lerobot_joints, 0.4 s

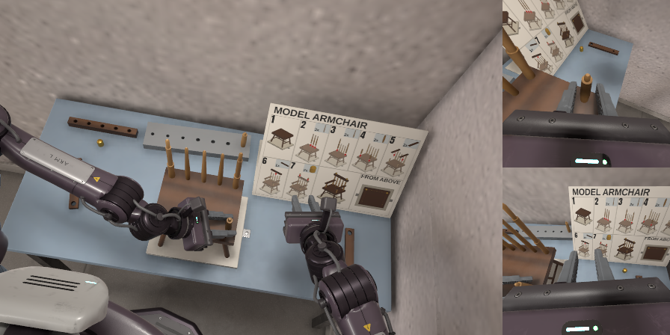R joints 99 88 -89 135 -46 -13 -71, 505 -218 315, 73 35 -59, 43 -90 0, 26. L joints 88 39 -109 129 -17 -36 -83, 421 -83 204, 49 -68 -55, -81 -58 0, 30. Torso joints 668. Base. Camera 100 -167 1191, 44 9 -89, 39 -91 10
{"right_j1.pos": 98.7, "right_j2.pos": 87.8, "right_j3.pos": -89.2, "right_j4.pos": 135.3, "right_j5.pos": -46.1, "right_j6.pos": -12.9, "right_j7.pos": -71.3, "right_grip.pos": 24, "left_j1.pos": 88.1, "left_j2.pos": 39.1, "left_j3.pos": -108.6, "left_j4.pos": 129.2, "left_j5.pos": -16.9, "left_j6.pos": -35.9, "left_j7.pos": -82.7, "left_grip.pos": 28, "t1.pos": 667.6, "forward.pos": 0.0, "left.pos": 0.0, "turn_left.pos": 0.0}

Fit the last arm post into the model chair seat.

{"right_j1.pos": 98.7, "right_j2.pos": 87.8, "right_j3.pos": -89.2, "right_j4.pos": 135.2, "right_j5.pos": -46.0, "right_j6.pos": -12.8, "right_j7.pos": -71.4, "right_grip.pos": 24, "left_j1.pos": 98.5, "left_j2.pos": 41.4, "left_j3.pos": -101.6, "left_j4.pos": 135.4, "left_j5.pos": -31.8, "left_j6.pos": -31.5, "left_j7.pos": -65.9, "left_grip.pos": 33, "t1.pos": 667.6, "forward.pos": 0.0, "left.pos": 0.0, "turn_left.pos": 0.0}
